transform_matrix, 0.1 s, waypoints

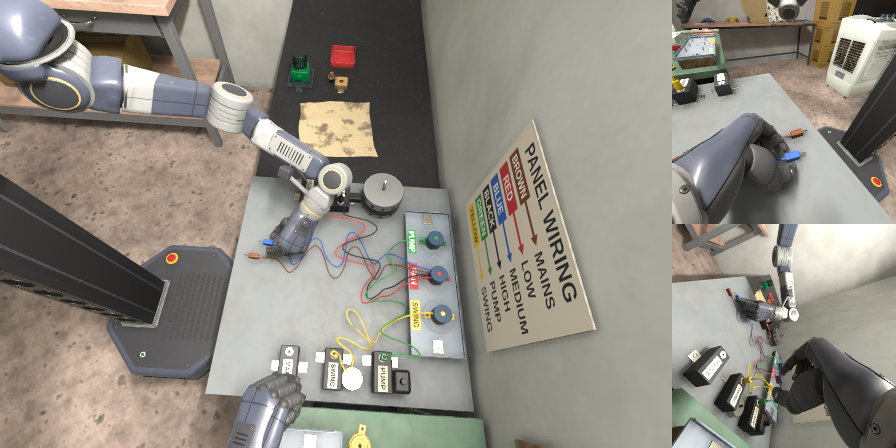R 528 -264 174, 53 32 -78, -13 94 30, 10, tips 15 29 124, 15 65 126, 6 43 74, -10 40 66, -21 39 59. L 424 64 14, -59 8 -80, 14 99 -1, 11, tips 16 -29 124, 15 -65 125, 6 -44 74, -10 -40 66, -21 -39 60. Base. Camera 577 -251 752, 0 46 -89, 100 5 3
right matrix: -0.835 -0.127 0.535 0.528 0.063 0.944 0.323 -0.264 -0.546 0.303 -0.781 0.174; gripper: 0.010; thumb: 0.015 0.029 0.124; index: 0.015 0.065 0.126; middle: 0.006 0.043 0.074; ring: -0.010 0.040 0.066; little: -0.021 0.039 0.059
left matrix: -0.794 0.136 -0.592 0.424 0.113 0.991 0.077 0.064 0.597 -0.005 -0.802 0.014; gripper: 0.011; thumb: 0.016 -0.029 0.124; index: 0.015 -0.065 0.125; middle: 0.006 -0.044 0.074; ring: -0.010 -0.040 0.066; little: -0.021 -0.039 0.060
base: 0.000 0.000 0.000

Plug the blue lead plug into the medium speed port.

right matrix: -0.836 -0.127 0.535 0.529 0.063 0.944 0.323 -0.265 -0.546 0.304 -0.781 0.175; middle: 0.007 0.044 0.073; ring: -0.010 0.040 0.065; little: -0.022 0.039 0.058
left matrix: -0.793 0.138 -0.593 0.423 0.111 0.990 0.082 0.065 0.598 -0.001 -0.801 0.012; gripper: 0.004; thumb: 0.015 -0.033 0.124; index: 0.015 -0.058 0.126; middle: 0.006 -0.043 0.073
